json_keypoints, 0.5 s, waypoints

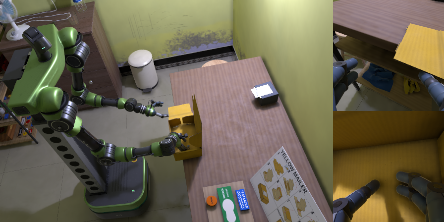R 605 -118 787, 43 26 -86, 16 -97 -21, 25, tips 0 -22 146, 12 21 147, -12 20 145. L 483 195 753, 79 35 -50, 41 -91 0, 99, tips 0 59 145, 12 -57 147, -12 -57 146. Base. Camera 705 -1132 2339, -10 63 -77, 99 -4 -16
{"right": {"points": [552.7, -149.3, 890.5, 601.2, -96.5, 791.7, 608.4, -140.3, 782.3], "thumb": [0.0, -22.4, 145.8], "index": [11.5, 20.7, 146.6], "middle": [-11.5, 19.5, 145.1]}, "left": {"points": [388.3, 152.1, 813.8, 507.3, 140.3, 753.5, 458.5, 248.7, 753.1], "thumb": [0.0, 58.6, 145.4], "index": [11.5, -57.5, 146.6], "middle": [-11.5, -57.4, 146.5]}, "base": [0.0, 0.0, 0.000]}

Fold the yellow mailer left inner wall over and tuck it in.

{"right": {"points": [552.8, -150.9, 877.8, 599.1, -88.7, 780.9, 609.0, -149.8, 767.2], "thumb": [0.0, -22.7, 145.8], "index": [11.5, 21.0, 146.7], "middle": [-11.5, 53.1, 149.9]}, "left": {"points": [413.3, 206.8, 862.5, 516.4, 139.8, 809.8, 516.6, 257.5, 794.1], "index": [11.5, -57.8, 146.6], "middle": [-11.5, -57.1, 147.1]}, "base": [0.2, 0.0, 0.000]}
